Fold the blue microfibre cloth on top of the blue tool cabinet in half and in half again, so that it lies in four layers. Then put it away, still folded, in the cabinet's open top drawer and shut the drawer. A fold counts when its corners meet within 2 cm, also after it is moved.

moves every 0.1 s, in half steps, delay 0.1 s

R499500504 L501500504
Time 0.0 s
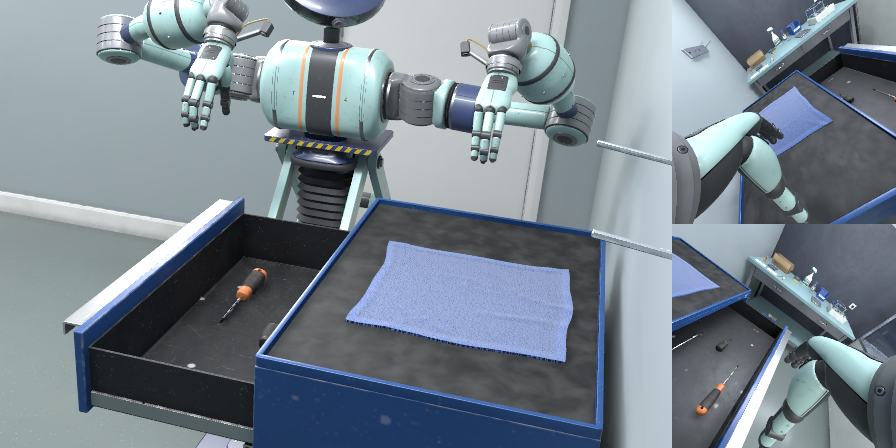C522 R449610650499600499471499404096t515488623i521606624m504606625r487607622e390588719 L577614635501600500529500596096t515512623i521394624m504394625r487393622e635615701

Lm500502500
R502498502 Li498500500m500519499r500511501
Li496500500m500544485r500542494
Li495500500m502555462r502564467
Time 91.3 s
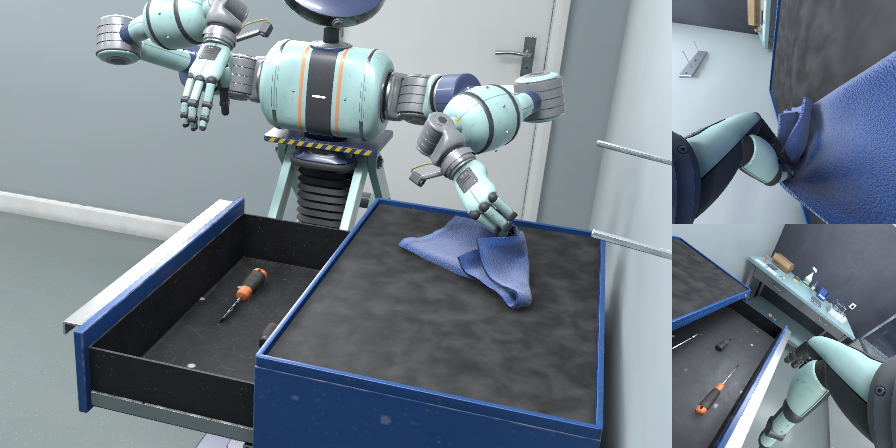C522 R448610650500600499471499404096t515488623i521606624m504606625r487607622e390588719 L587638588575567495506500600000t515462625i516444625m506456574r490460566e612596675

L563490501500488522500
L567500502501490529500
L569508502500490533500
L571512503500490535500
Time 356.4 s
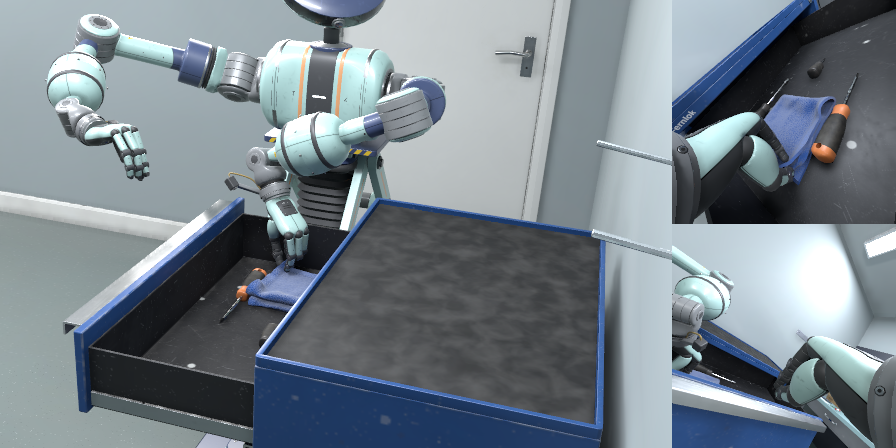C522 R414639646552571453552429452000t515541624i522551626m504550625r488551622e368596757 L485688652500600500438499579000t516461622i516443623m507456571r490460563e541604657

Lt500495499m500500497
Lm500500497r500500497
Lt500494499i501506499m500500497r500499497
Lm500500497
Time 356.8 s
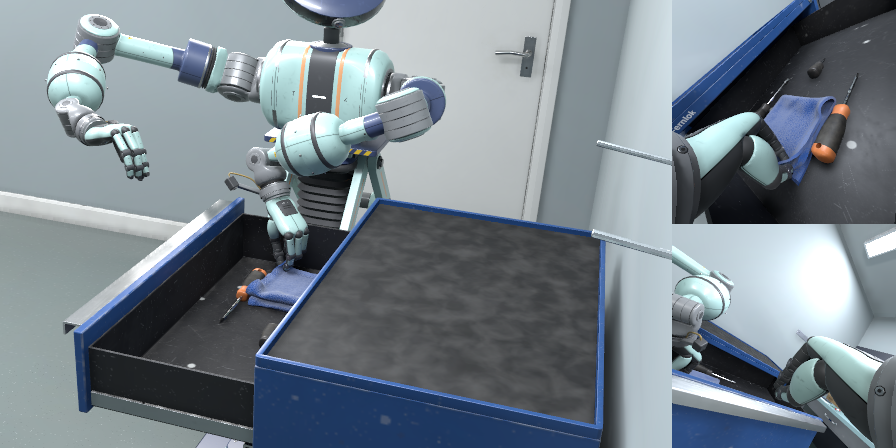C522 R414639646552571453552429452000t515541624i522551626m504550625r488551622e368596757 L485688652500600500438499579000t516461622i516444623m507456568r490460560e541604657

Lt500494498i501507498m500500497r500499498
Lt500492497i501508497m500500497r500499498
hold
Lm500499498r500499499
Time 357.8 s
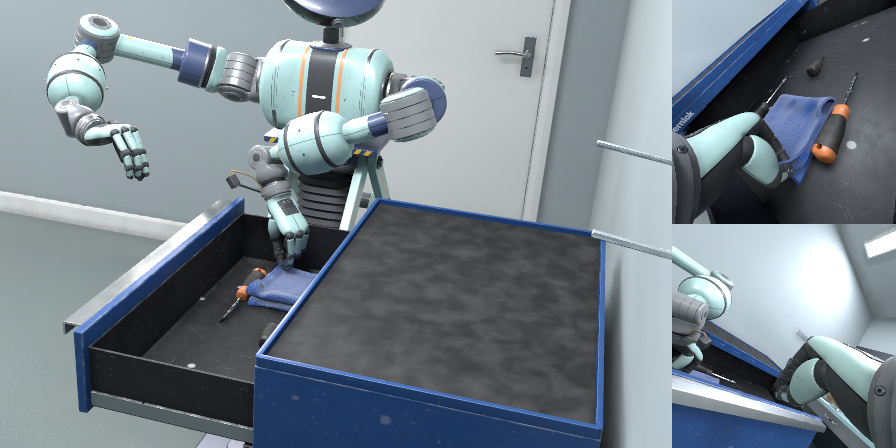C522 R414639646552571453552429452000t515541624i522551626m504550625r488551622e368596757 L485687651496600505438493579000t516460623i516444624m507455563r490457556e543604657

L509476494527500521500
L507478493527500521500
L507480493527500519500
L507482493527500519500
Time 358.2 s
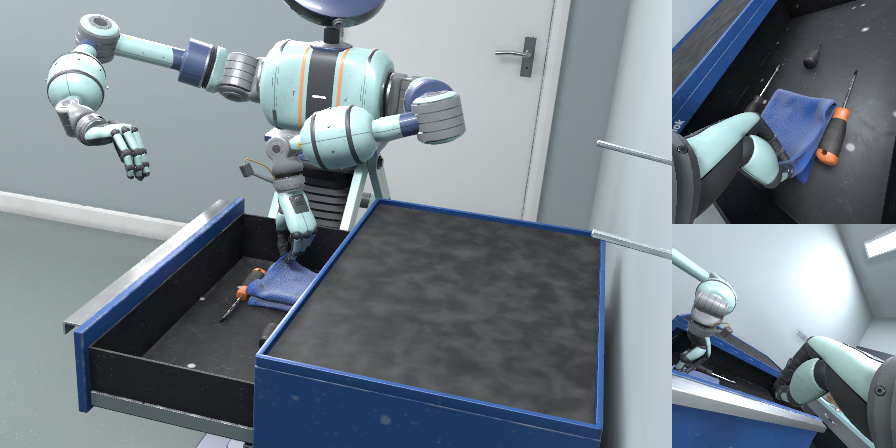C522 R414639646552571453552429452000t515541624i522551626m504550625r488551622e368596757 L487681650479594527442466574000t516460623i516445624m507455563r490457556e561605655

L507484495523500518500
L507488497514500513500
Li501507498
hold
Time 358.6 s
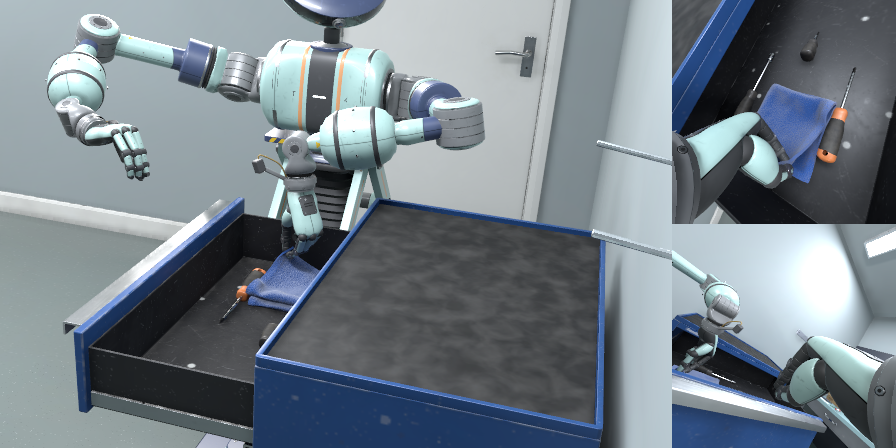C522 R414639646552571453553430452000t515541624i522551626m504550625r488551622e368596757 L487679649471588537446453570000t516460623i516445623m507455563r490457556e568607655

hold
hold
hold
Li501507497
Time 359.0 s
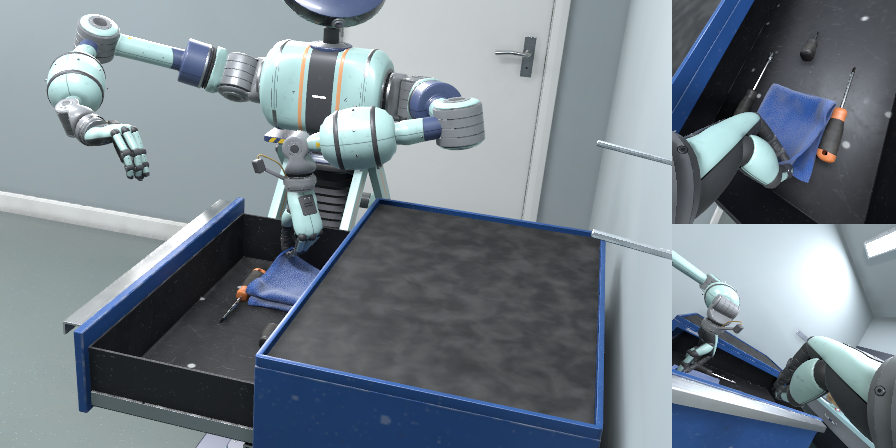C522 R414639646552571453552429452000t515541624i522551626m504550625r488551622e368596757 L487679649471588537446453570000t516460623i516445624m507455563r490457556e568607655

L501500504
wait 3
L499500504t500493498i501506498m500500501r500500501
L497500506t500499500i500501500m499500503r500501504
L497500508t499509501i499492501m500503507r501503507
L497500508t499507501i499494501m499501510r500501506
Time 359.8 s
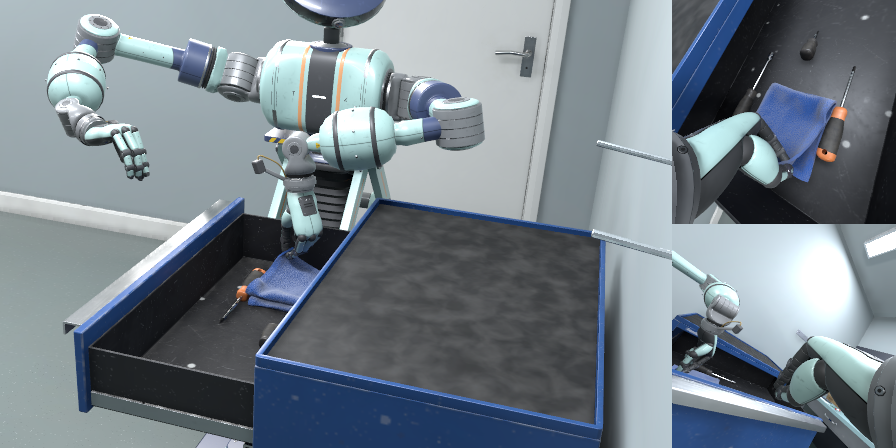C522 R414639646552571453552429452000t515541624i522551626m504550625r488551622e368596757 L487679650471588537446453570000t516461623i516444624m507455564r490457557e568607655

L496498509t500511501i499491501m500501507r500501506
L496496509t500509501i499492501m500499505r500500504
L497494508t500509501i499492501m500500502r500501503
L499490506498502498500i500495500e486494499
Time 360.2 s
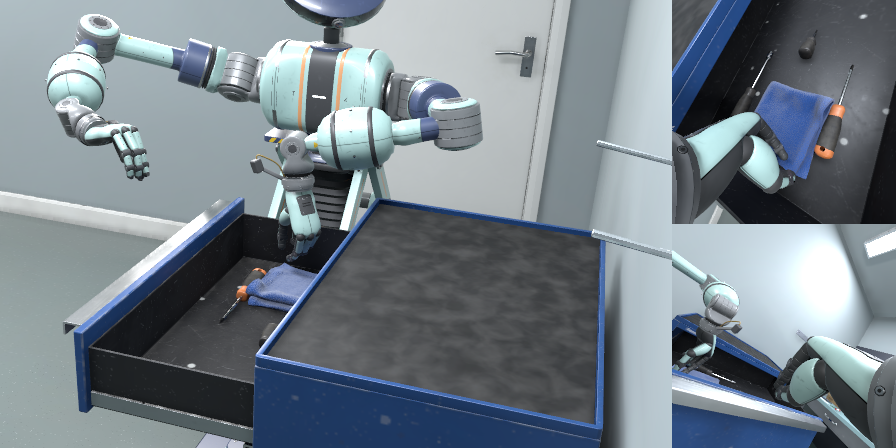C522 R414639646552571453552429452000t515541624i522551626m504550625r488551622e368596757 L486679651471588537446453570011t515471624i515435625m506456573r490459565e567607655

L501474504491504492500t500503500
L506458503482508489500
L512448502478512484500
L520446500477512484500
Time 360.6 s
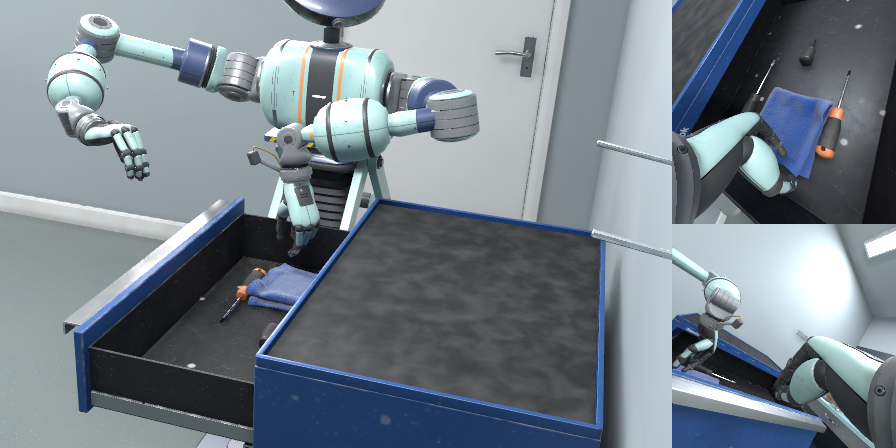C522 R414639646552571453552429452000t515541624i522551626m504550625r488551622e368596757 L487675651476592532446460574018t515477625i515430625m506456574r490460566e565602656

L534448494475512483500
L547452488474514485500
L556452484476514486500
L558454484476514486500e534468514
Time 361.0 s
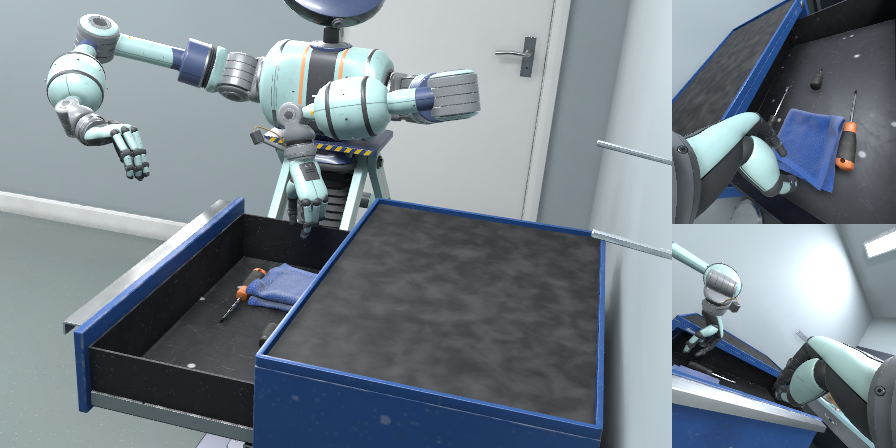C522 R414639646552571453552429452000t515541624i522551626m504550625r488551622e368596757 L494664649490598516450481585019t515477625i515430625m506456574r490460566e566593658

L553460485478512488500
L542468491483510491500
L523482496
R502498502
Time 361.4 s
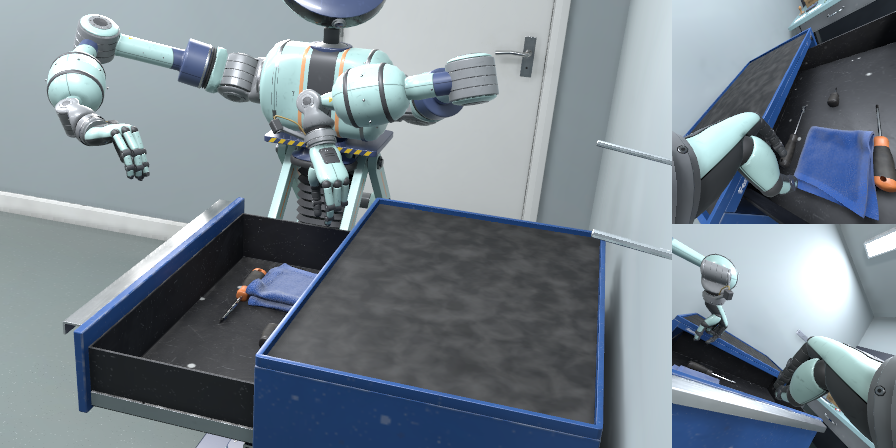C522 R414639646552571453552429452000t515541624i522551626m504550625r488551622e368596757 L505656645500600501458499591019t515477625i515430625m506456574r490460566e575586662

hold
L499498504498500500500
L499498504
hold
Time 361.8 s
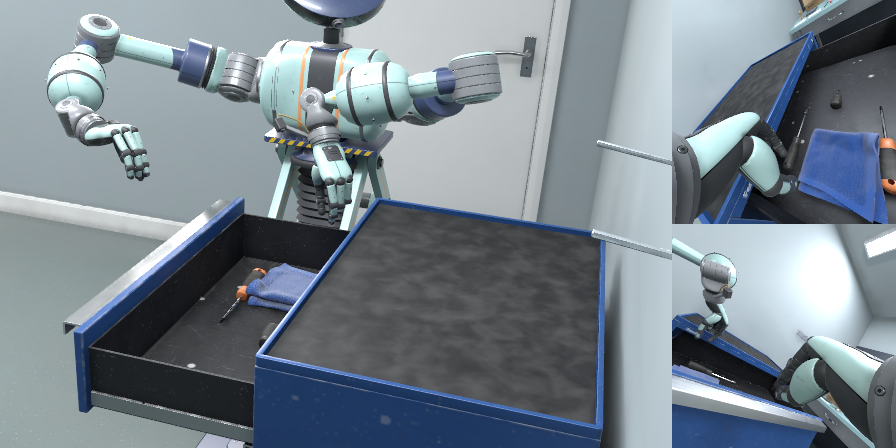C522 R414639646552571453552429452000t515541624i522551626m504550625r488551622e368596757 L506655644500600500458500591019t515477625i515430625m506457574r490460566e574586662

hold
hold
L482510489508494503500t500495500i499502500
L462524475513488506500t500494500i499504500
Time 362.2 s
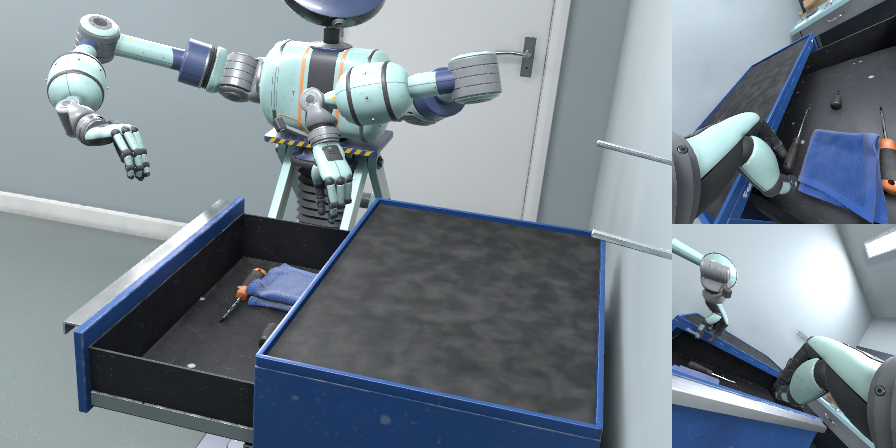C522 R414639646552571453553429452000t515541624i522551626m504550625r488551622e368596757 L504656643499600502456498590018t515476625i515430625m506457574r490460566e573586662

L448534462517482509500t500494500i500504500
L443538457518480511500t500495500i500505500
L443540457520480514500t500496500i500505500e444546482
L444540460520480514500t500496500i500505500e446548484
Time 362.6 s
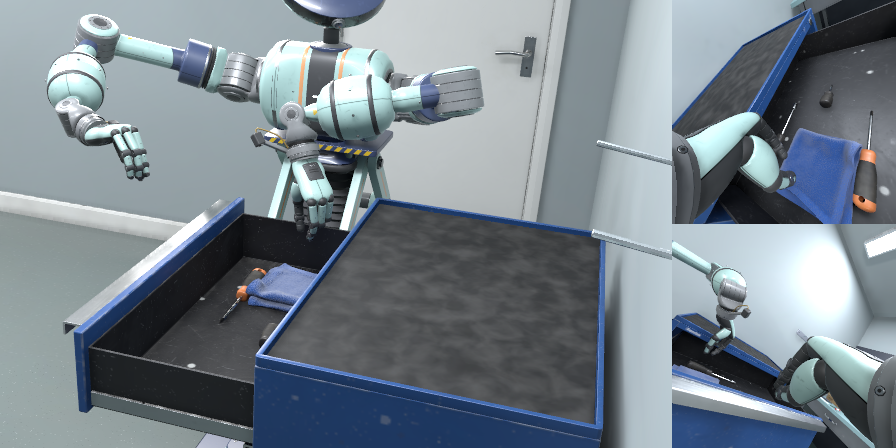C522 R414639646552571453552429452000t515541624i522551626m504550625r488551622e368596757 L494663636492599513446485583009t515470625i515435625m506457574r490460566e566592659

L451536465514484511500t500495500i501505500e447544489
L460534473509488508500t500495500i501505500
L467532478t500495500i501505500
L471530483502498502500t500495500i500505500
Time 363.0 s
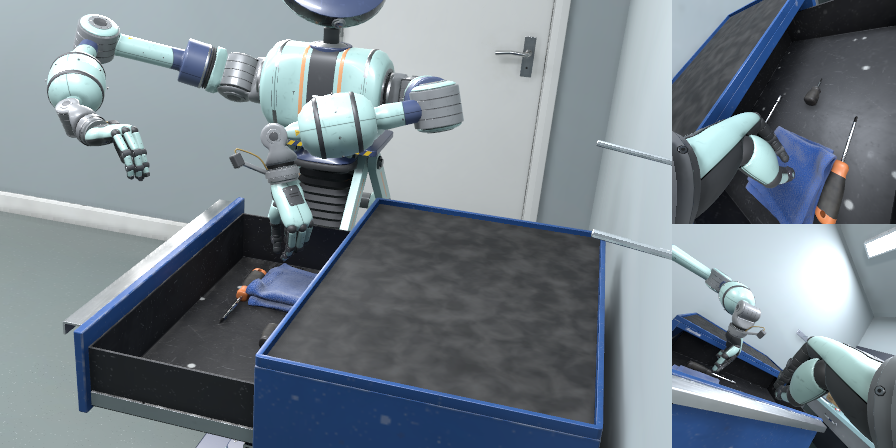C522 R414639646552571453552429452000t515541624i522551626m504550625r488551622e368596757 L484671628484596522439473574001t515464625i516441625m506457574r490460566e557599656

L473532483500500502500t500495500i500505500
L476530486t500495500i500505500
L487518492t500497500i501505500
L496504499t500494498i501505498m500500499r500500499
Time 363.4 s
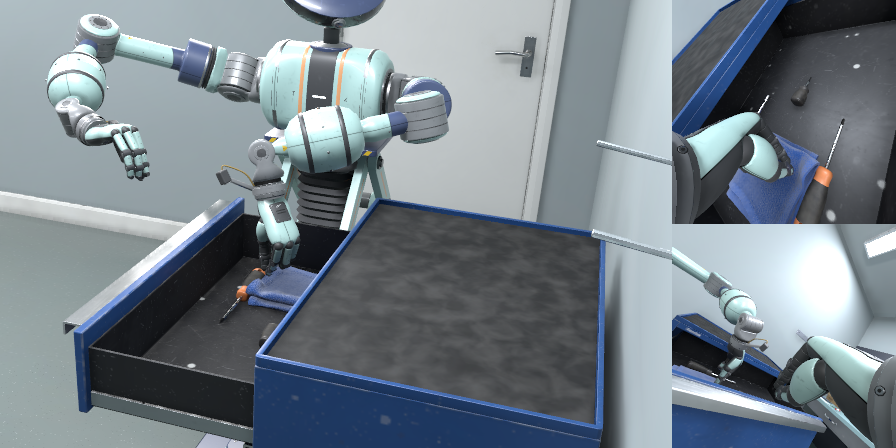C522 R414639646552571453552429452000t515541624i522551626m504550625r488551622e368596757 L478678624483596522439472574000t515459625i516446626m506457574r490460566e549605656

Lt501489496i502510496m500500497r500500497
hold
Lt500495499i500505499m500500497r500500497
Lt500496499i500504499m500500497r500500497
